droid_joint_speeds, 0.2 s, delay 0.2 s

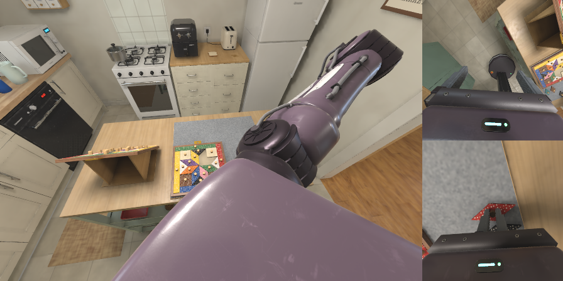R joints 44 113 -114 105 -15 -6 -36, 117 -594 36, 7 -15 -99, -91 -42 0, 13. L joints 147 27 -137 90 -78 48 137, 510 222 452, 0 0 -100, 0 -100 0, 110. Torso joints 916. Base. Head -57 52. Camera 94 -65 719, 33 -51 -79, -84 -54 0

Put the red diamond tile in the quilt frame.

[0.07, 0.32, 0.35, 0.43, -0.42, -0.11, -0.08, 0.93, 0.00, -0.01, 0.00, -0.02, 0.00, 0.01, -0.01, 0.00, -0.003, 0.000, 0.000, 0.00, 0.00, 0.00]
